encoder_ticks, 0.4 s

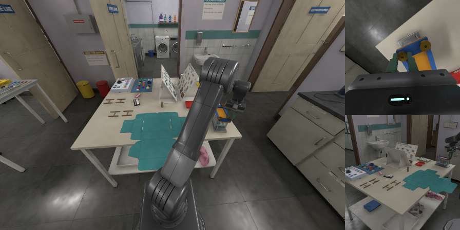R joints 40 48 61 0 72 169, 486 -445 146, 0 0 -100, 49 87 0, 23. Torso joints 443. Base. Head -4 40. Camera -84 -8 674, 76 -5 -64, -7 -100 0
2505,2590,2737,2047,2864,3974,23,443,0,0,2048,2003,2504

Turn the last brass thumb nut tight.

2506,2589,2739,2052,2861,3828,38,443,0,0,2048,2004,2504
